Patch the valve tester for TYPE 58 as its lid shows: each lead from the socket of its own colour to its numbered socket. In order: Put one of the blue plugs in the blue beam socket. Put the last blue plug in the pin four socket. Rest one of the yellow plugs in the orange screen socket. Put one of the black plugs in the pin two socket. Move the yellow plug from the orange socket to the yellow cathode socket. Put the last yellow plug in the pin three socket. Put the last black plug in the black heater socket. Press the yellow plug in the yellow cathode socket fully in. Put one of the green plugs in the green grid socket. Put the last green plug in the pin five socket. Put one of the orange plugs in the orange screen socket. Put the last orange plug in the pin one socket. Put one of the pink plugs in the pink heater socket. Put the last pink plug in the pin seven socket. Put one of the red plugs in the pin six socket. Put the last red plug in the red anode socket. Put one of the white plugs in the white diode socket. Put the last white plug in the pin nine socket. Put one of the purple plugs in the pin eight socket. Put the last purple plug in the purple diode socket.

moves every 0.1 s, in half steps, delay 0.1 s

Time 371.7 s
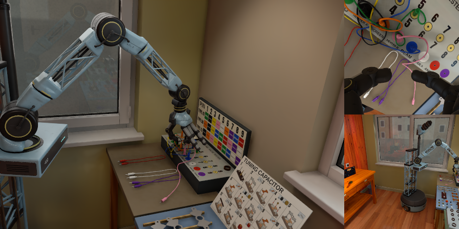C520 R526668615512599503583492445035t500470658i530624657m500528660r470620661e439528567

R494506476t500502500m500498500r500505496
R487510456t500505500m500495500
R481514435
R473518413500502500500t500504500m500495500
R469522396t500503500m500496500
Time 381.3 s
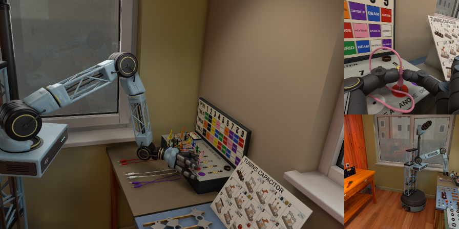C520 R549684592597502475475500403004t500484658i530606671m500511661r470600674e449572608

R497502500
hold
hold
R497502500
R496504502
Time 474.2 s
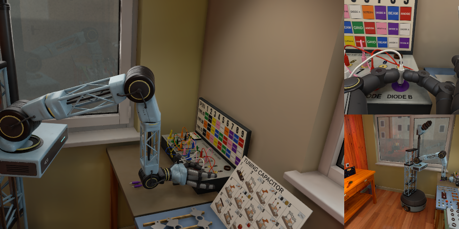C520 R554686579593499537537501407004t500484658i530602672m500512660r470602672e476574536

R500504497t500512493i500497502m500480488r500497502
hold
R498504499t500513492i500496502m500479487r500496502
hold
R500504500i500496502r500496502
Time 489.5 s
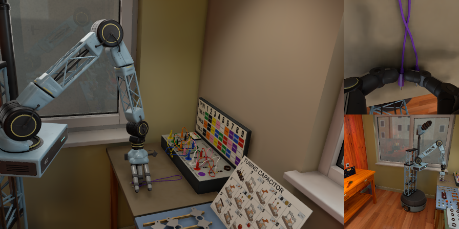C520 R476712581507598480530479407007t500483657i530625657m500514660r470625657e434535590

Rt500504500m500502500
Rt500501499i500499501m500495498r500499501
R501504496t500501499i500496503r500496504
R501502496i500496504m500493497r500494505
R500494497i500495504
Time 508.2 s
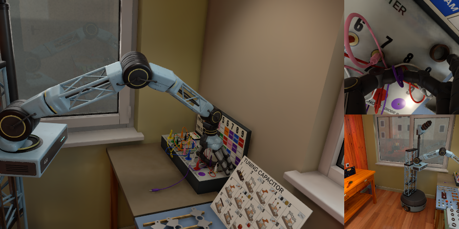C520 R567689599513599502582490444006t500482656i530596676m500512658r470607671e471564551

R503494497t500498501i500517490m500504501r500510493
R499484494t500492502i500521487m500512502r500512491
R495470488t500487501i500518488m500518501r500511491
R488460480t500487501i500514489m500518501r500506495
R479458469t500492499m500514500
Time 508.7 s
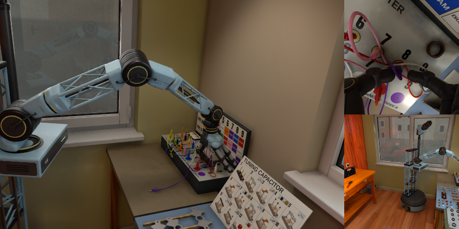C520 R566684596513599501582490444031t500472658i530620661m500526660r470619662e468559549

R474458460t500498500m500509500r500505496
R472450456t500501500r500504496e472450461
R472442459i500501499m500499500
R479446469t500501500m500494500r500503497
R485460480m500493500r500505496
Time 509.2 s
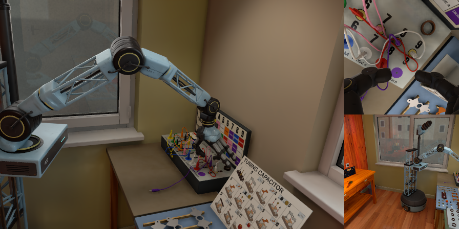C520 R560672587513599501582490444040t500470658i530624657m500534660r470621660e462548542

R493480489r500503497
Rr500503497
R500500500r500501499
hold
R498500499
R488502495500504500500
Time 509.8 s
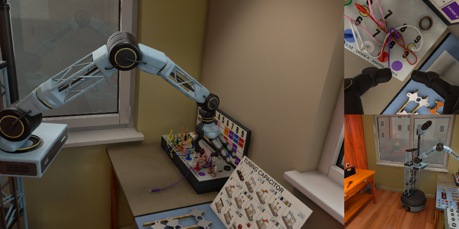C520 R559668585513599501582490444034t500470658i530624657m500528660r470625657e459544540

R474506491500508503500t500501500m500499500
R449510483500516503500t500504500m500495500
R427518476500522503500
R405528470499528504500t500504500m500495500e463456498
R393540466499532504500t500503500m500496500
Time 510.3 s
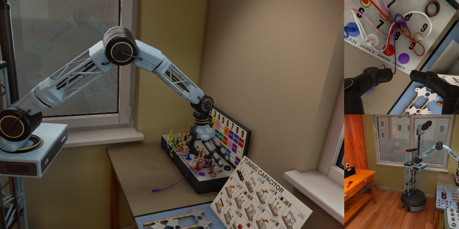C520 R549671582511599500576491435028t500473658i530624657m500524660r470625657e455538540

R389552465499532504500t500503500
R388556466499532504500t500499499m500500501
R390562466498534506500t500501499i500498502m500496499r500498502
R393564466498534506500i500501500m500499500r500499500
R393564466498532506500i500500501m500498499e489492519
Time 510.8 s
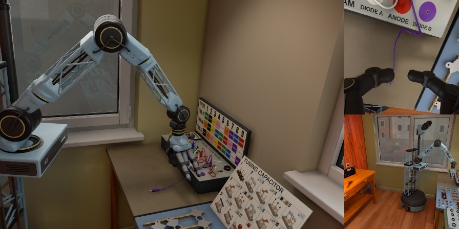C520 R520684573508600497554493416023t500475658i530624657m500521660r470625657e446529543

R395562467499530504500t500504499i500496503m500495498r500497502e493496520
R408556470497526503500t500502500i500499500m500501500r500502499e497500526
R424544476497522503500i500502498m500502501
R446532484497516503500t500500501
R466520488499512502500i500502499
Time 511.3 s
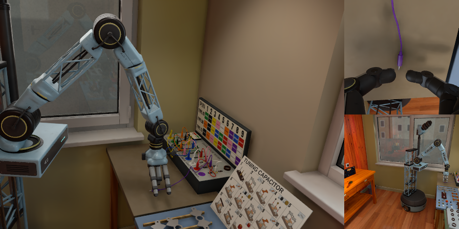C520 R494700564503600494529494404019t500477657i530624657m500519659r470625657e444528550

R484510494
hold
hold
hold
R509504505497500500500
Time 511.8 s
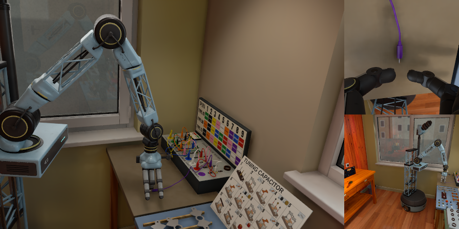C520 R491702563502600494525493404020t500477658i530625657m500520660r470625657e444528551

R522510508
R538516514496498499500
R547520516496498499500
R540526515
R526528509498500499500t500502500m500499500
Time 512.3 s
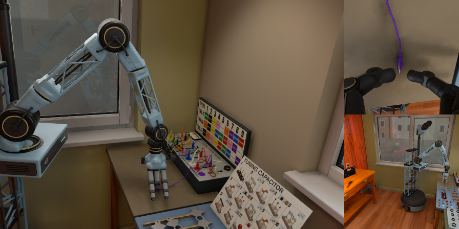C520 R497705566502600491526491404020t500477658i530625657m500520660r470625657e448533555

R512526502t500502499i500499501m500497499r500499501
R504522501t500502500i500499500m500499500r500500499
R500518500t500501500
R500512500i500501499
Ri500505496r500505496
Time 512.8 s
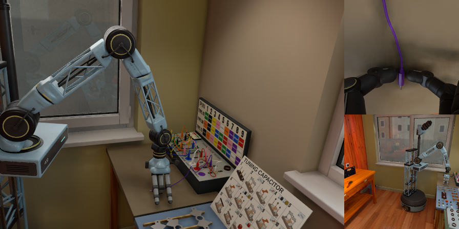C520 R501712567503600490526490404016t500479658i530621660m500519660r470622660e453539558

Ri500505496r500505496
Rt500500501m500499500
Rt500503501m500495500
Rt500504501
Rm500495500
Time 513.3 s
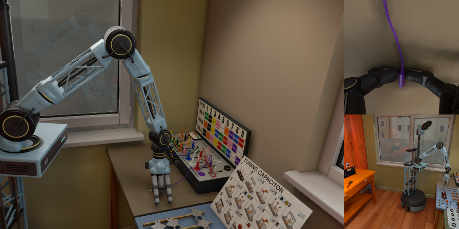C520 R501712567503600491526490404012t500481657i530624658m500517660r470625657e453539558

Rt500503501m500495500
Rt500498501m500499500
Rt500502498i500499500m500493496r500498502
Rt500507495i500496503m500486491r500494505
Rt500511494i500493506m500481488r500492506
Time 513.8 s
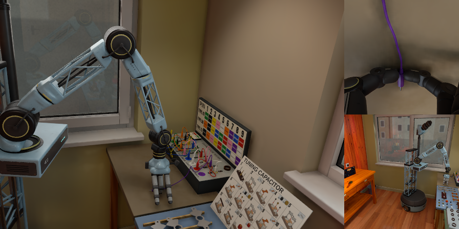C520 R501712567503600491526490404006t500483657i530621660m500513659r470624657e453539558

R498498499t500510495i500493505m500484490r500492506
R498494499t500509496i500495503m500487493r500492506
R500484500m500486493r500492505
R500474500t500510496i500494504m500485492r500492505
R500464500i500492505m500484491r500492505e482474485
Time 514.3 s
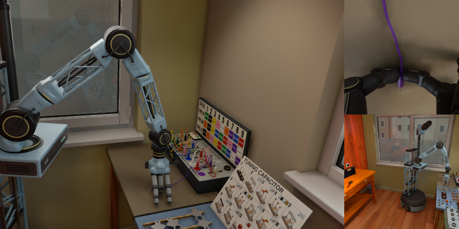C520 R501710567503599490526490404004t500484657i530611668m500512659r470611667e451537558

R498458499t500510495i500492505r500492505e478472482
R500462500e480474486
R500472500i500496502m500483490r500493504e485482493
R502486501e493492496
Re497498497
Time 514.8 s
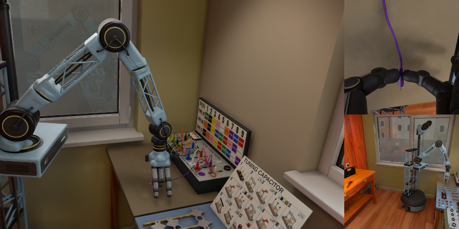C520 R501702567503599490526490404004t500485657i530603673m500512660r470602673e447532555

Ri500497501
hold
R501498498
R506494499503498497500
R512490502508496491500
R520482504516494484500
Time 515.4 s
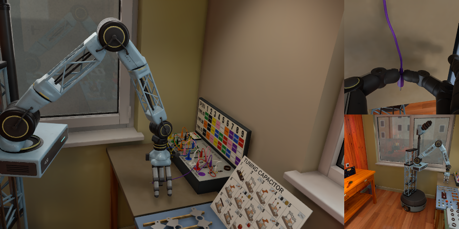C520 R502701567505600492527491404004t500485657i530598674m500512660r470599674e446530553

R530474507524492478500
R542464509530490470500
R549456510533486463500
R556450510531486456500
R559448510528486451500
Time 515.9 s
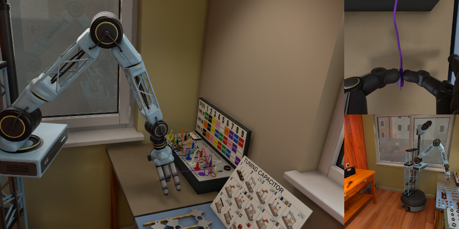C520 R512692570529594515535504407004t500485657i530598674m500512660r470599674e442525535

R561446514526488446500e497498448
R565444512523490444500
R565444512523494444500
R565446515523496444500
R567446514523498444500
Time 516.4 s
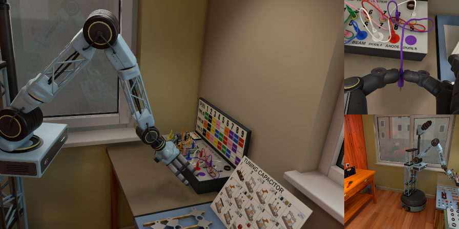C520 R528678573562570535546504411004t500485657i530598674m500512660r470599674e442525528

R568448512524500442500
R567456514526500444500
R567468514526502446500
R558488512524502452500e576596487
R545506511520502460500
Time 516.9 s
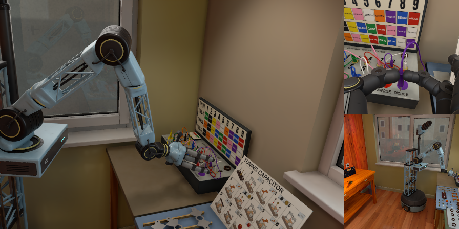C520 R546665577585525545547500412004t500485657i530598674m500512660r470599674e455539522

R532524508516500472500
R520536504511500481500
R510544500506500489500
R502550501
R500544500
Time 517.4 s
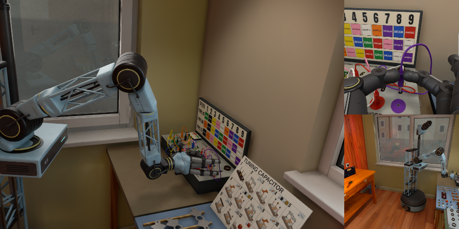C520 R554671579589500547547500411004t500485657i530598674m500512660r470599674e471563520

R499536502
R500524500
R500518500
R500508500
hold
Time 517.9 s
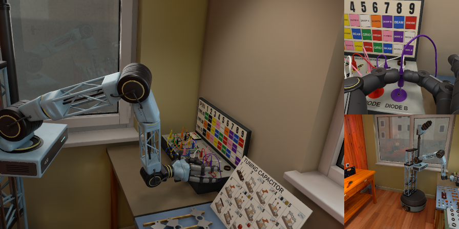C520 R554679579589499546546500411004t500485657i530598674m500512660r470599674e473569520

hold
hold
R500506503503500500500
R501510506504500501500
R500512503
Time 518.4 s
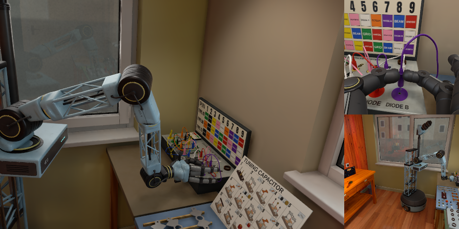C520 R554680579589499546546501411004t500485657i530598674m500512660r470599674e474570520

R500510500
R503510500
R504510501
R502508501
R500506500
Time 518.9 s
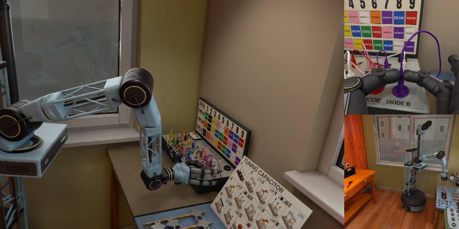C520 R554683580589499546546502411004t500485657i530598674m500512660r470599674e475573520

hold
R498502499
hold
hold
hold
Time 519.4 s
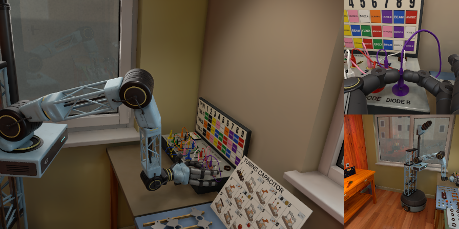C520 R554683579589499546546502411004t500485657i530598674m500512660r470599674e475573520

hold
R497502500
R497504500
R498506499
R498508499t500511494
R500510500
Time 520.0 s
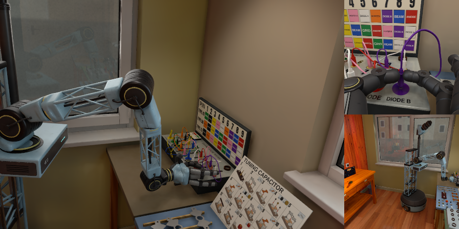C520 R554684579589499546546502411004t500485657i530598674m500512660r470599674e476574520

Rt500512493i500499501m500481489r500498501
hold
Rt500512493i500497501m500480488r500497501
hold
Rt500509495m500484492
Rt500503498i500501500m500494497r500501500
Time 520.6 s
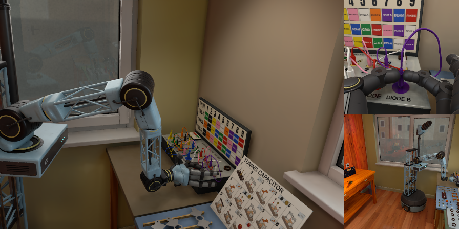C520 R554685579589499546546502411004t500485657i530595676m500512660r470596676e476575520

R500500500t500499500i500503499m500500501r500502499
Rm500501500
R500500500t500499500i500501500r500501500
Rt500499500m500501499
Rt500497500m500503499
Rt500492500i500508495m500508499r500508495
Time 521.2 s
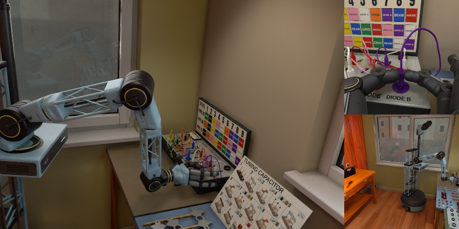C520 R554685579589499546546502411007t500483657i530598675m500514660r470598675e476575520

Ri500516490r500516491
Rt500495500i500516490r500516490
Ri500518488r500516489
Rr500506495
Rt500500501i500508493r500506495
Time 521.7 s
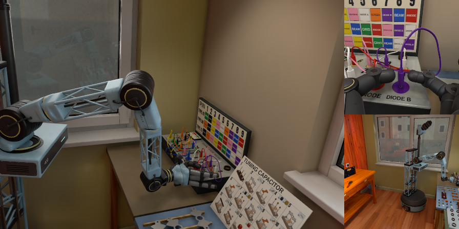C520 R554685579589499546546502411022t500476657i530619662m500521660r470615665e476575520

R501498498498498506500i500504497r500505496
R501496498494496511500i500503497r500506495
R503492497487492518500r500505496e477440512
R503492497480488527500i500502498r500505496
R504488498475488536500r500505496
